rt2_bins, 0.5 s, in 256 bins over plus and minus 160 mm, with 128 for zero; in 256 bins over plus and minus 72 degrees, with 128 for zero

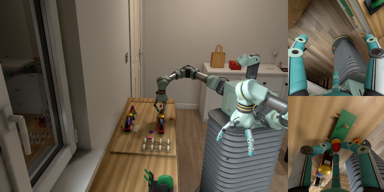R 421 -460 876, 0 0 -100, -91 40 0, 31, tips 0 -24 147, 20 12 146, -21 12 146. L 364 398 1131, 0 0 -100, 85 -52 0, 142, tips 0 82 147, 71 -41 147, -71 -41 147. Base. Camera 965 1107 1697, -23 -89 -39, -97 25 0

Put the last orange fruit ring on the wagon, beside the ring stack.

0 108 130 151 128 128 124 181 128 124 129 132 130 128 125 130 128 128 128 128 128 128 128 0 128 128 128 128 128 128 128 128 128 128 128 128
